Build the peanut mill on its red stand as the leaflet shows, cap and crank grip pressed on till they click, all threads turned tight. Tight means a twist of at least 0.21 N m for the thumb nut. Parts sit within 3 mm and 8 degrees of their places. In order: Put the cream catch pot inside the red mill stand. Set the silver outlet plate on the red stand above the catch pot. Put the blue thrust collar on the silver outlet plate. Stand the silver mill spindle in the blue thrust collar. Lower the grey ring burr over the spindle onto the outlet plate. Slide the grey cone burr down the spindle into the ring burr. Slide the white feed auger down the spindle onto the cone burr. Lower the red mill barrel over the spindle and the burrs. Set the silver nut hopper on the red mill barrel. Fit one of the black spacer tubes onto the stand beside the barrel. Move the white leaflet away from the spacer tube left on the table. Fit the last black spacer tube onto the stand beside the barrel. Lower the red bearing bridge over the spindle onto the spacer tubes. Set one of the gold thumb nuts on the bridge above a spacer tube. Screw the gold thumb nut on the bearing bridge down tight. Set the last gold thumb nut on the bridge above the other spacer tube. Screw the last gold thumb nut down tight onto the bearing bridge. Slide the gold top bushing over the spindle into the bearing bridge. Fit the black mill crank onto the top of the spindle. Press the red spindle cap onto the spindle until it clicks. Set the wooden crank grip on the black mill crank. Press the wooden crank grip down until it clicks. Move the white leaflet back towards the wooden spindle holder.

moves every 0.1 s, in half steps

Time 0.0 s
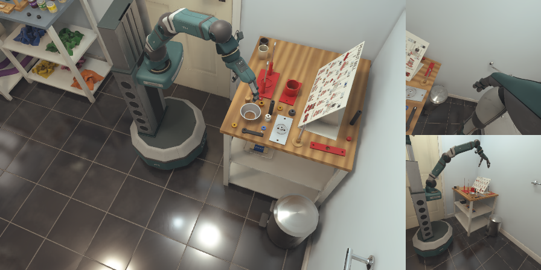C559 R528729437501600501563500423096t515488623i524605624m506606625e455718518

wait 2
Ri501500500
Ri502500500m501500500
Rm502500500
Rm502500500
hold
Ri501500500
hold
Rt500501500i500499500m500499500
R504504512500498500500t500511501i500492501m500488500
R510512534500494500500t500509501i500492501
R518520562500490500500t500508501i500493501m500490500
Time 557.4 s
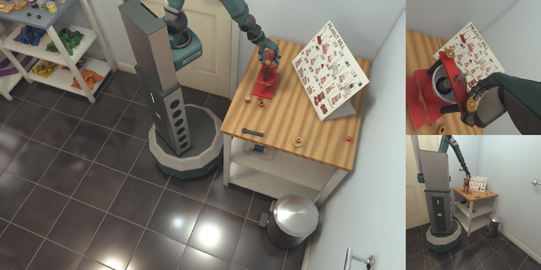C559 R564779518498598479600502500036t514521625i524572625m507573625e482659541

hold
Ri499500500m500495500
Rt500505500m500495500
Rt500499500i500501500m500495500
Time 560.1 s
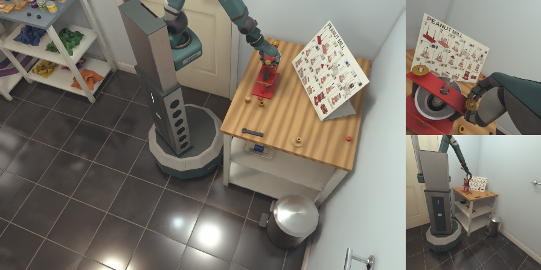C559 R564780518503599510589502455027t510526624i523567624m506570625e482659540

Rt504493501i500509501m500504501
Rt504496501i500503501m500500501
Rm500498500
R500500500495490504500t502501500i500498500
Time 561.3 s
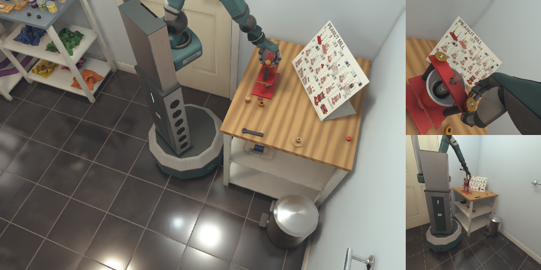C559 R564780518497599487599502488036t515521624i523572625m506572625e482659541

R499500504482476502500
R500500503490484500500
hold
hold
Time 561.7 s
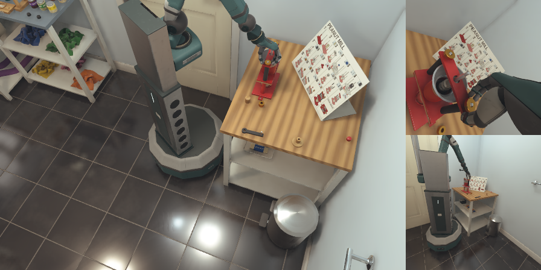C559 R564780518498598479600502499036t515521624i523572625m506572625e482659541

R500500500500500500500t500505500i500495500m500495500
hold
Rt500505500
Rt500505500i500501500m500495500
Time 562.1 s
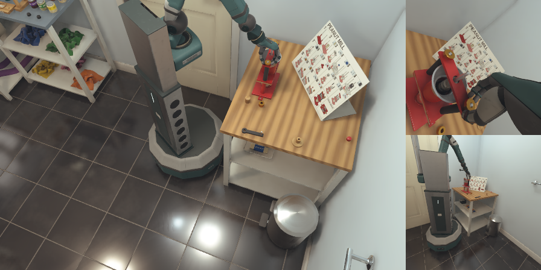C559 R564779518498598479600502499029t515525625i524570626m506568625e482659541

Rt501500500
Rt500501500i500498500m501500500
Rt501515496i499490498m500494497
Rt503530489i499483495m500487494
R499502502502502501500t505539482i498477493m499481492
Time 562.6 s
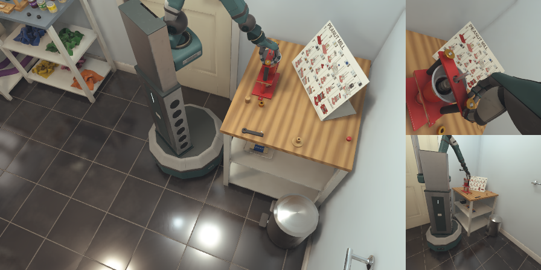C559 R564779518498598479600501499025t515528624i524570626m506565625e482659541

R500502500507510500500i498477492
R500502500514520500500t505538482i497476492
R500500497517524500500
R500500497517526500500t507538482m499482492
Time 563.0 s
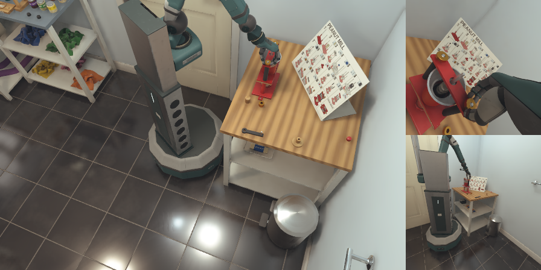C559 R564780518497599489599501486023t512529624i524569626m506565625e482659541

R500500497518526498500
R500500497517528497500
R500500497518528496500
R501502496518526496500t510538482i498484494m499480491
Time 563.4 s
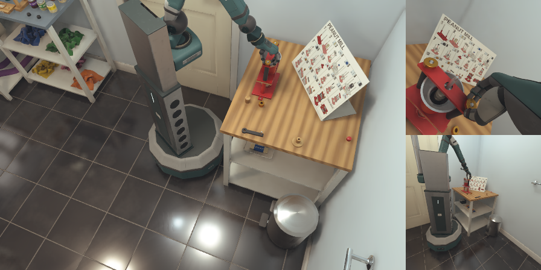C559 R564780518499600501595501468020t512530624i523564624m506566625e482659541

R499502494516526494500
R499500494516524494500
R498500496511518495500
hold
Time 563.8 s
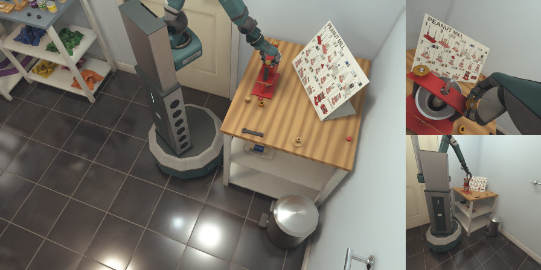C559 R564779518503599510589501455020t512530624i523563624m506567625e482659540

hold
Rt508529488i498489496m500484493
Rt503510497i499496499m500494498
Rt500499500i500501500m500501500
Rt500497500i500503500m499503500
Rt500496500i500505500m499505500
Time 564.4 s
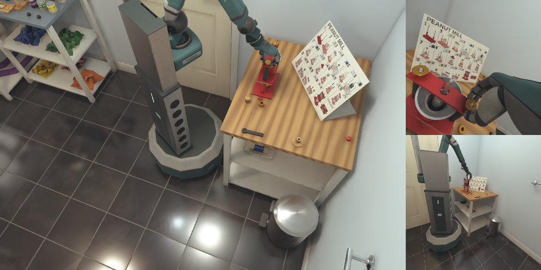C559 R564780518503599510589501455026t511527624i524566625m506570625e482659540

Rt502492500i500508500m500507500
Rt503493500i500508500m501504500
Rt503496501i500503501m501500501
R500500500499498502500
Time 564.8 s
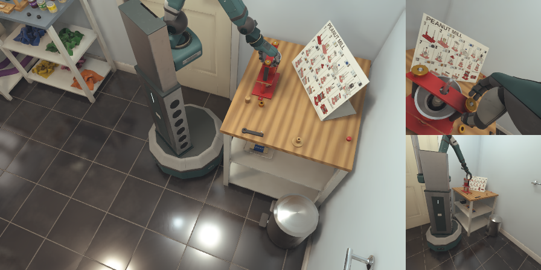C559 R564780518503599510589502455038t514520624i524573625m506574625e482659540

R502500501493490503500m500498500
R502500501488480506500t501501500
R502500501485474507500
R500500503484474506500
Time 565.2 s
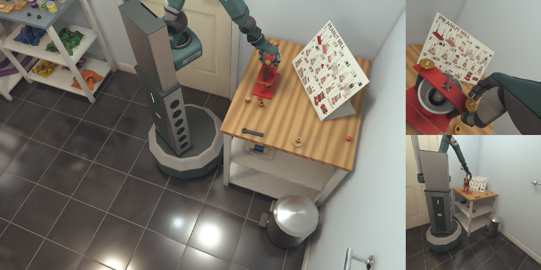C559 R564780517498600502595502467036t515521624i523572626m506572625e482659540

R501500506484474506500
R501500506482474504500
R499500504483474503500
R499500504483474503500
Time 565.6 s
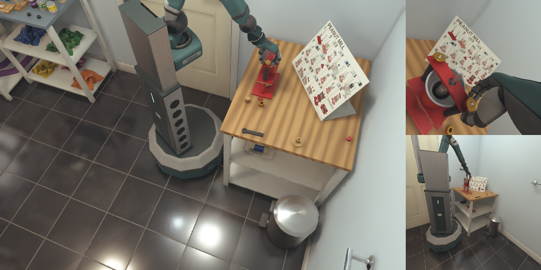C559 R564780518497599489599502485036t515521624i523572626m506572625e482659541

R499500504482474502500
R500500503483474500500
R500500503490484500500
hold
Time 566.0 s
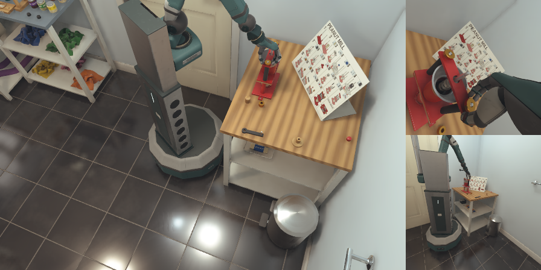C559 R564780518498598479600502499036t515521624i523572626m506572625e482659541

hold
R500500500500500500500t500505500i500494499m500495500
Ri500494500
Rt500505500
Rt500505500i500500499m500495500
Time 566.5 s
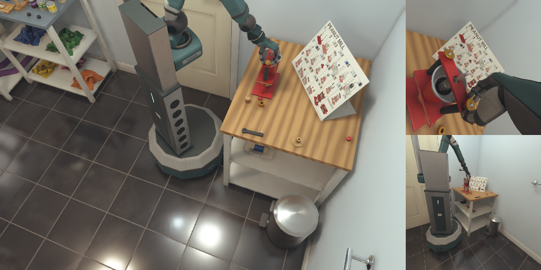C559 R564779518498598479600502499028t515526625i524570626m506567625e482659541

R497502500t500499500i500500499
Rt500501500i500496500m500500499
Rt501515496i499488498m500494497
Rt503531489i498481495m499486494
Rt505539482i497476492m499481492
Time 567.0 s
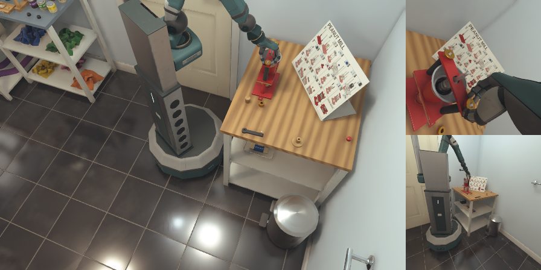C559 R564779518499598479600501499024t515528624i524570626m506565624e482659541

R498502499507510500500
R500502497514520500500t505538482i498475491
R500500497517526500500
R500500497517526500500m499482492
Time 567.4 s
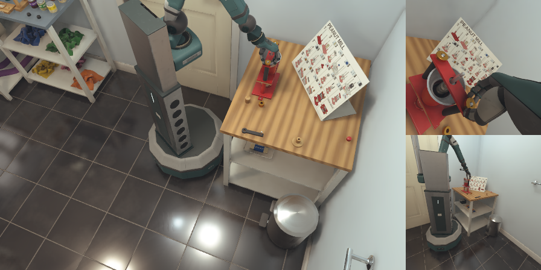C559 R564780517497599489599501486022t513530624i525569626m506565624e482659541

R501500498518526498500
R501500498518526498500
R501500498518526496500
R500500500518526496500t510537483
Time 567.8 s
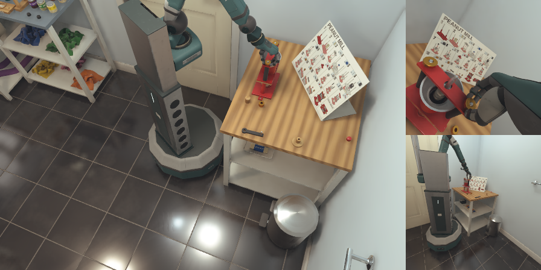C559 R564780518499600501595501468020t510530623i525564625m506566624e482659540

R498500499516526494500t511537482i496483494m500481492
R500500497516526494500
R500500497511518495500t514538482m499480491
hold
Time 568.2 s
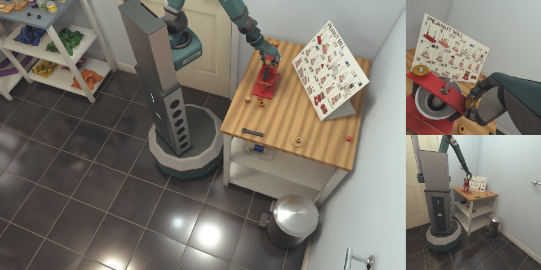C559 R564779518503599510589502455020t512530624i524563625m506567625e482659540

hold
Rt509529489i498488496m500484494
Rt502510498i499496499m501495499
Rt499499500i500501500m501501500
R500502500t499497500i500503500m500503500
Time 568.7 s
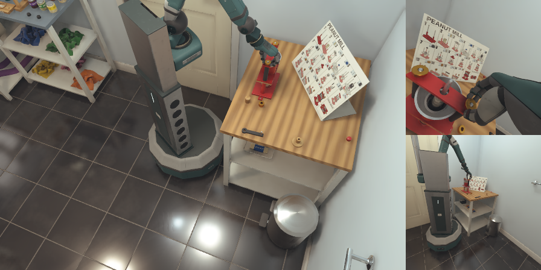C559 R564779518503599510589502455024t512528624i524565625m506568625e482659540

Rt500496499i500505500m500505500
Rt502492500i499508500m500508501
Rt503493500
Rt503496500i500503500m500501500
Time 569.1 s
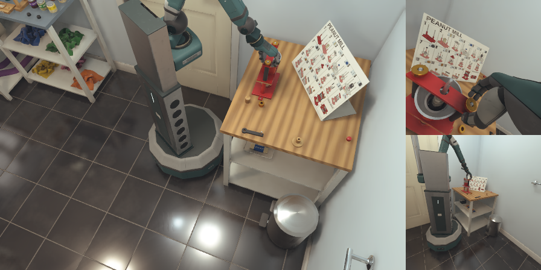C559 R564780518503599510589502455038t514521624i524572625m506575626e482659540

R500498500499498502500t502500500m500498500
R500498500493490503500
R502500501487480505500
R500500503484476506500
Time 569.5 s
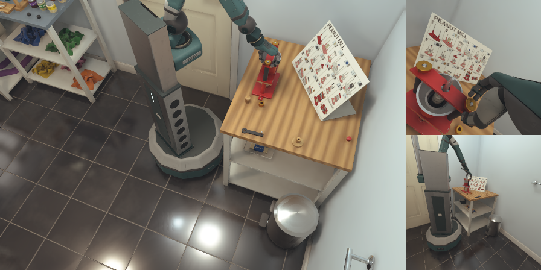C559 R564780517500600504593502463036t515521624i524572625m506573625e482659540

R502500504484474506500
R501500506484474506500
R499500504484474506500
R499500504482474504500
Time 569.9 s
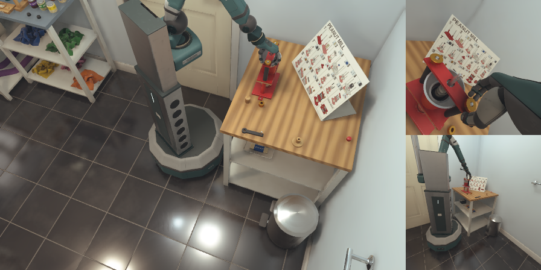C559 R564780518497600492598502481036t515521624i524572625m506573625e482659541

R499500504483474503500
R499500504482474502500
R499500504483476500500
R500500503490484500500
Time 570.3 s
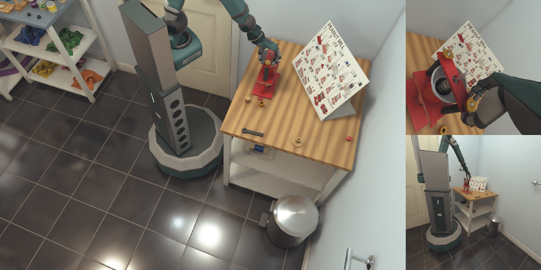C559 R564780518498598480600501498036t515521624i524572625m506573625e482659541

hold
hold
R500500500500500500500t500504501i500496501m501495500
Ri500496500
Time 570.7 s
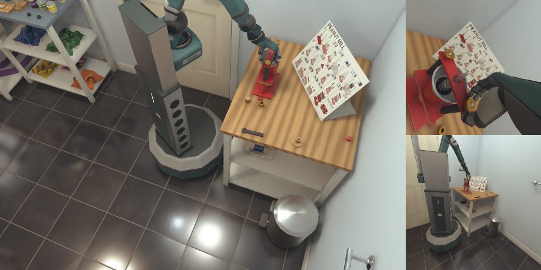C559 R564779518498598479600502499033t515523624i524571626m506570625e482659541

Rt500504500i500495500m500495500
Rt500505500i500499500m500495500
Rt500505500m500495500
R497502500t500500499i499497500m500499500
Rt501514496i499489498m499493497
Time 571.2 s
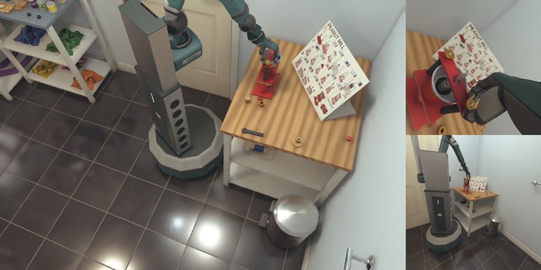C559 R564779518498598479600501499028t515526624i524571626m507567626e482659541

Rt503528489i498482495m499485493
R498502499502502501500t505538483i497476492m499480491
R498502499507510500500m499482491
R500502497514520500500t505538483i497475491m499481491
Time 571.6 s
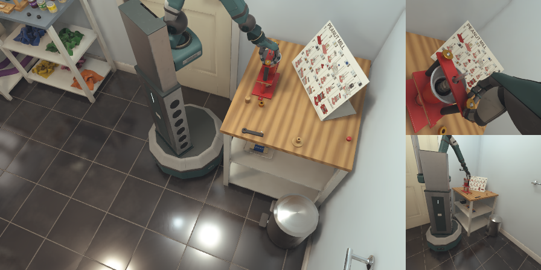C559 R564779518498598481600501496024t515529624i524570626m506565625e482659541

R500502497517524500500
R500500497517526500500
R498500496518526498500
R498500496517526497500
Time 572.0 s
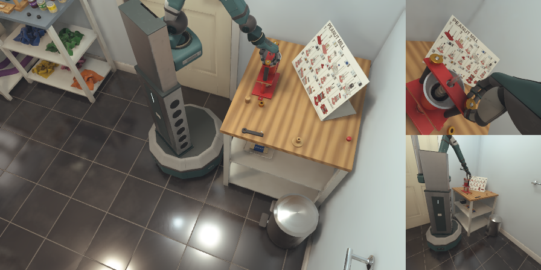C559 R564780518498600495597501477022t511529624i525567626m505565625e482659541

R500500497517526497500t509538482i496479492
R500502497518528496500i497484494
R498502496516528494500
R498502496516526494500t512538483m500480491
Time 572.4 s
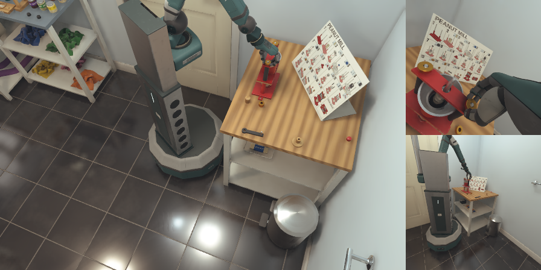C559 R564780518501600505592501462020t512530623i524563624m505566625e482659540

R498502496511518495500
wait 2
Rt508529489i498489496m498483493
Rt503510497i499496499m499494498
Rt500499500i500501500m500501500
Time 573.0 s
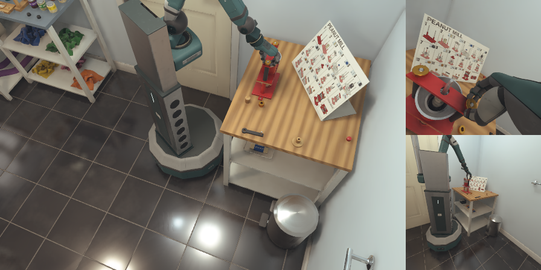C559 R565780518503599510589501455021t512529624i524563625m507567625e482659540

Rt500497500i500503500m501503500
Rt500495500i500505500m501505500
Rt502492500i499509500m500507500
Ri499508500m499505500
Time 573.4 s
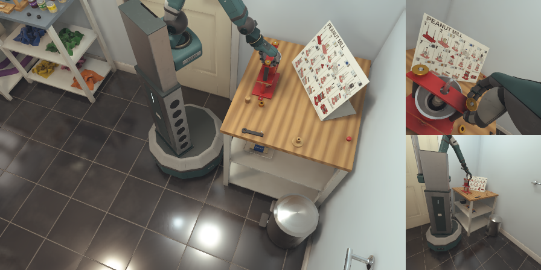C559 R564780518503599510589502455032t512524624i524569625m508572625e482659540

R501498498t502497501i500503501m499500501
R501498498499498502500
R500500500493490503500t501501500
R500500503488480506500t501501500m500499500
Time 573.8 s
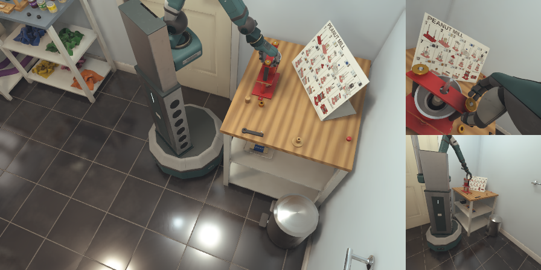C559 R564780517502600508590502457037t514521624i524572626m507573626e482659540

R500500503485476507500
R502498504484474506500
R502500504482474504500
R501500506482472504500
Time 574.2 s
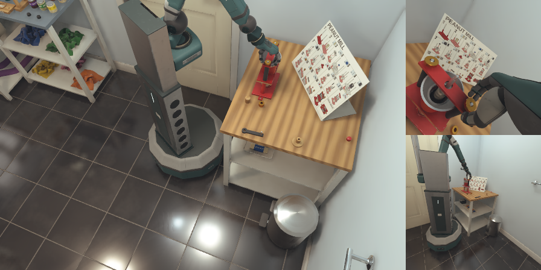C559 R564780518498600497597502474036t515522624i524572626m507572626e482659541

R499500504482474504500
R499500504483474503500
R499500504482474502500
R499500504483476500500
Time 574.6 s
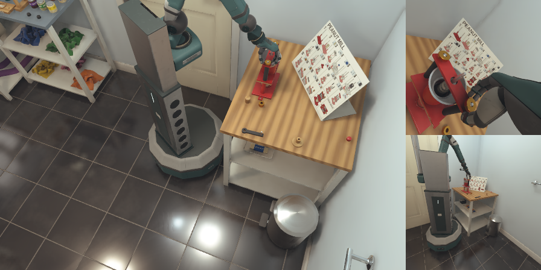C559 R564780518497599484600502493036t515522624i524572626m507572626e482659541

R500500503490484500500
Ri499500500
hold
R500502500500500500500t500505500i500494500m500494500
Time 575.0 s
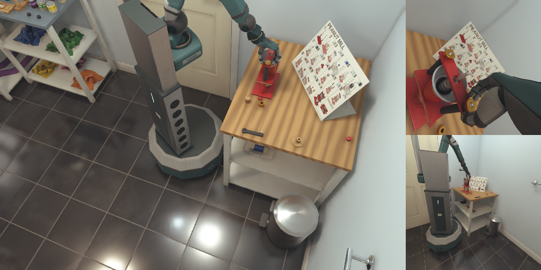C559 R564780518498598479600502500036t515521624i524572626m507572626e482659541

hold
Ri500494500m500494500
R497502500t500504500i500498499m500494499
Rt500499500i500496499m500499499
Rt501514496i499489497m499493497
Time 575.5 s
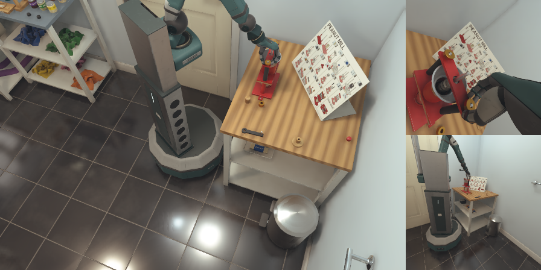C559 R565779518499598479600501500028t515526624i524570626m507566626e482659541

Rt503529490i498481495m499486494
Rt505539483i497475492m499480491
R497502500502502501500
R497502500509510501500i496474491
R498502499514520500500i496474491
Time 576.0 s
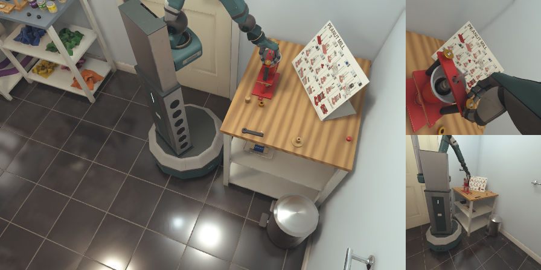C559 R565779518498598481600501497024t515528624i524569626m507564625e482659541

R498502499517524500500
R498500499517526500500
R498500499518526498500
R497500498518526498500t508538482i498478492m498481491
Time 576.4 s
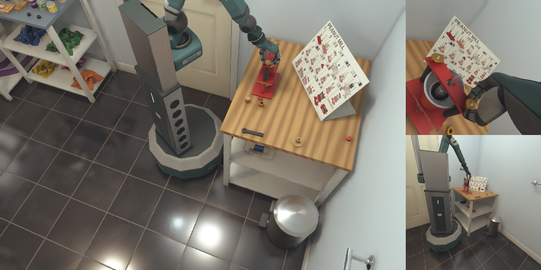C559 R565780518498600493598501479022t511528624i523566626m507565625e482659541

R497500498517528497500
R498502499518528496500
R498502496516528494500t512537483i498482494m498479491
R498502496516526494500
